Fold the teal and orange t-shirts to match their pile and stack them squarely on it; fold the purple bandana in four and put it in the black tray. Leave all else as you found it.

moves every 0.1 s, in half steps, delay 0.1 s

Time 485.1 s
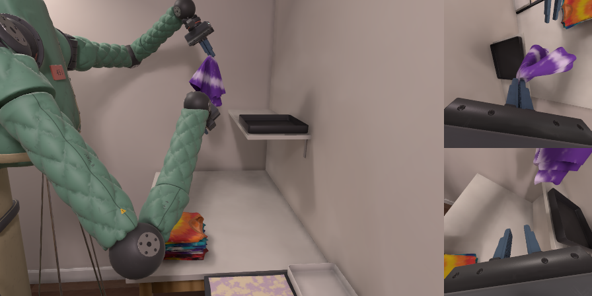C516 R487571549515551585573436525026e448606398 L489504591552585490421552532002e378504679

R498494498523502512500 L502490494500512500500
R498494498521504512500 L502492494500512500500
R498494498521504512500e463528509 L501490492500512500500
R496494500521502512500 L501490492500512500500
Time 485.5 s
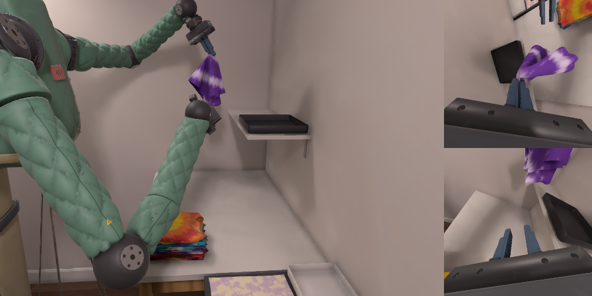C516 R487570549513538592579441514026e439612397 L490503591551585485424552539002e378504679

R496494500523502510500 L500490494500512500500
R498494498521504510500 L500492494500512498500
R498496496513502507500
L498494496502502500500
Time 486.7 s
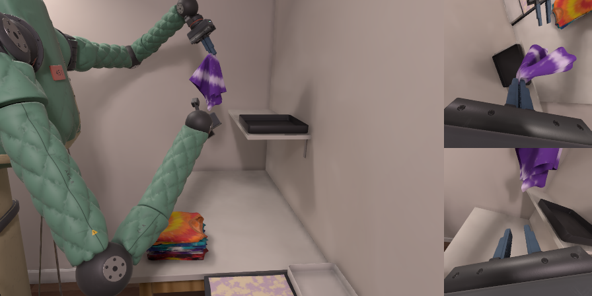C516 R486570550512526596584446504026e432616397 L490502590550585482428552545002e378504679

hold
hold
R498494498508502505500 L498494494500506500500
R498492498517500511500 L500490494500512500500
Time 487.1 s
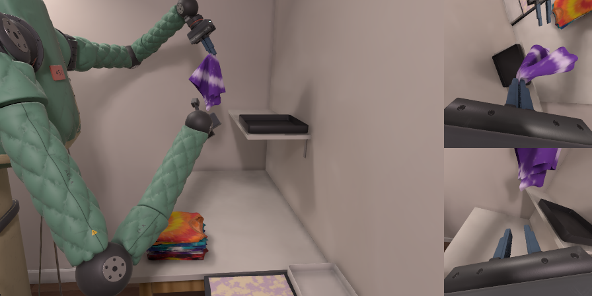C516 R486569550512524596585447503026e431617397 L490502590550585481428552546002e378505679

R496492498521498512500 L500490494500512500500
R496490500523496510500 L500490494500512500500
R494490502523494510500 L499492492500512500500
R494490504521494512500 L502492494500512500500
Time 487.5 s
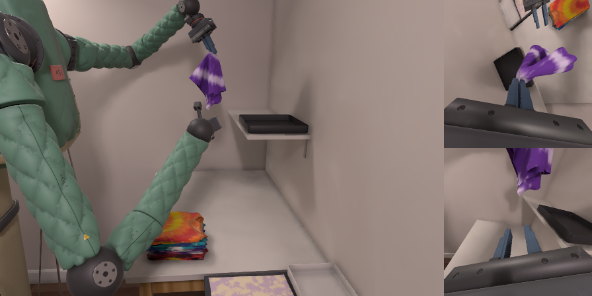C516 R486568551507510599589455498026e426619397 L491500590548585477433552553002e379505679

R494490504521494512500 L502492494500512500500
R494490506521494510500 L500490494500512500500
R494490506521494510500 L500490494500512500500
R493488509521494512500 L499490492500514500500
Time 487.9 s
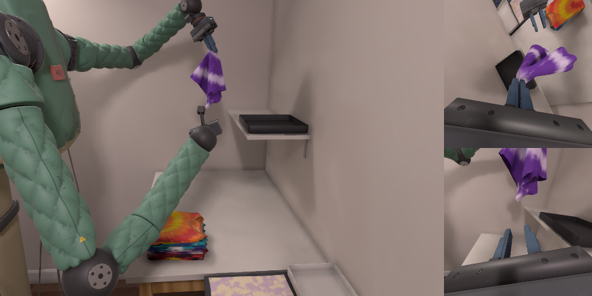C516 R485567553503495600593464496026e423621400 L491499589545585472438552558002e380505678

R493488509521494512500 L499492492500514500500
R495488510521494512500 L500492494500512500500
R495486510521494512500 L502492494500512500500
R493486513521494510500 L499490492500512500500
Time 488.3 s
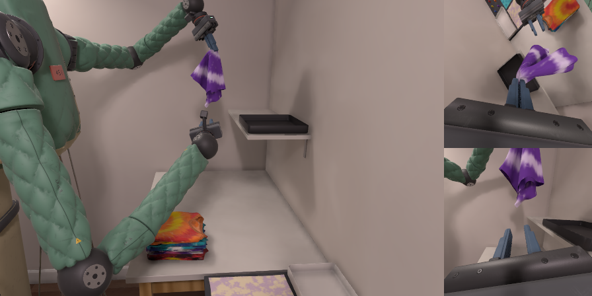C516 R484564555499479598596474495026e417626407 L492498588542585468444552564002e382505678

R493488513521494510500 L499490492500512500500
R493486513521494512500 L500492494502512498500
R493484515521494512500 L500492494500512500500e510500497
R493486515521494510500 L500490494500512500500e510500497
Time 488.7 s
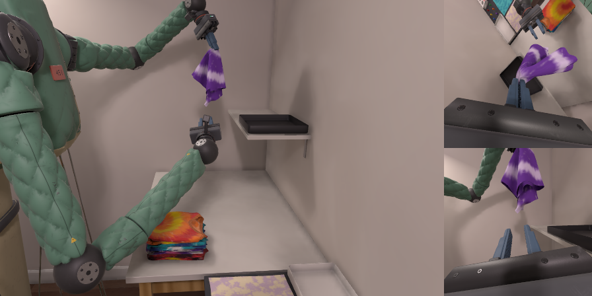C516 R483562559497464593599483496026e408630419 L492497588539585464450552569002e383505678

R493486517521494510500 L500490494500512500500e514500495
R493484517521494512500 L499490492500514500500
R493484517521494512500 L499492492500514500500
R493486515521494510500 L502492494500512500500
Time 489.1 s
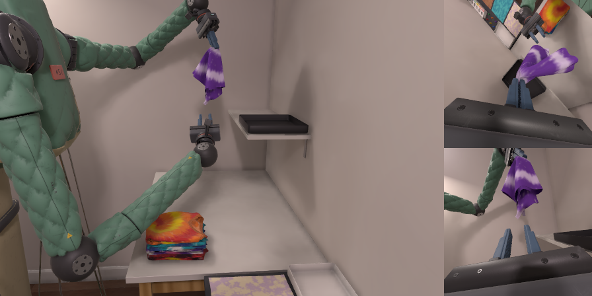C516 R482559563497450587600492499026e399632433 L493496587535585460457552574002e385505677

R495486514519494511500 L502492494500510500500
R495488510515496509500 L500492494502508498500
R495490508513498507500 L497492492502508498500
R496492504508498503500 L498494494500506500500
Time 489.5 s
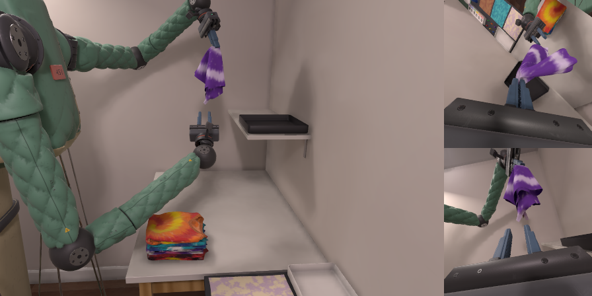C516 R481558566498440580600499502026e392633444 L493495587533585458463552577002e387505676

R498494500504498502500
L498496496
hold
hold
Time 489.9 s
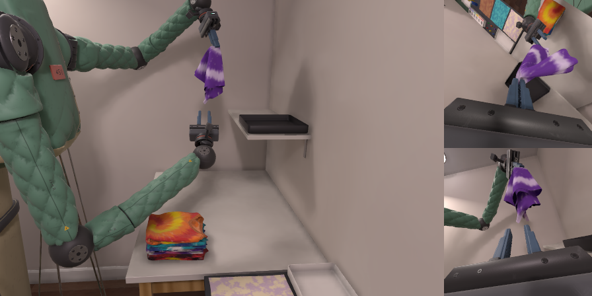C516 R481557567498438579600500503026e392633445 L493495586532585458463552577002e387505676

hold
hold
hold
hold
hold
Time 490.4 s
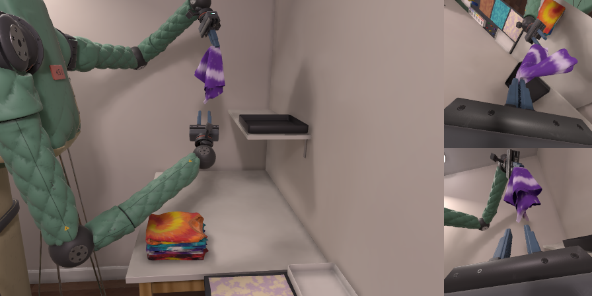C516 R481557567498438579600500503026e392633445 L493495587532585458463552577002e387505676

hold
hold
hold
hold
hold
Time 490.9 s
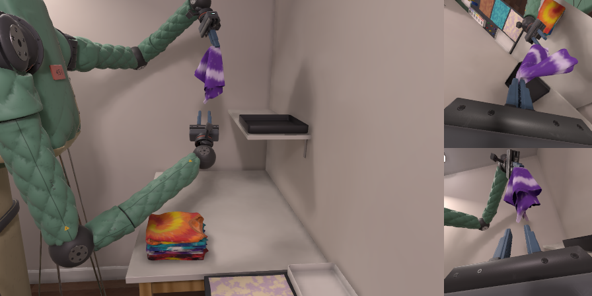C516 R481557567498438579600500503026e392633445 L493495587532585458463552577002e387505676

hold
hold
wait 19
R498494498500500500505
R498490502
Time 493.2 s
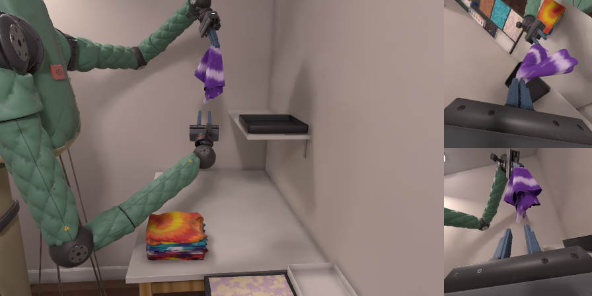C516 R481557567498439579600500503026e392633445 L493495587532585458463552577002e387505676

R498486506
R499484508
R499480510500500500497
R499476512
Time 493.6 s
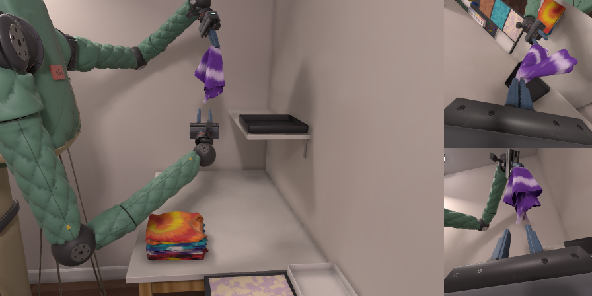C516 R482555569498439579600500503031e394632447 L493495587532585458463552577002e387505676

R497476514
R497478516500500500507
R499478516
R499480516
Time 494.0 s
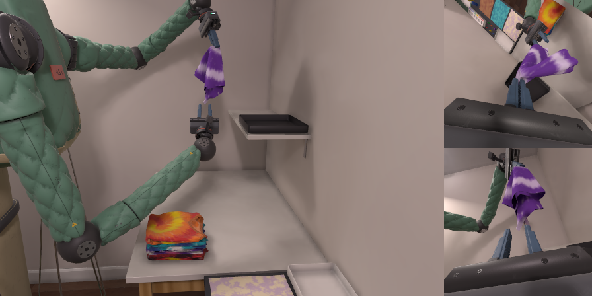C516 R482550573498439579600500503028e397631450 L493495587532585458463552577002e387505676

R497480516
R497480516
R497482514e523494518
R497484512e529494510
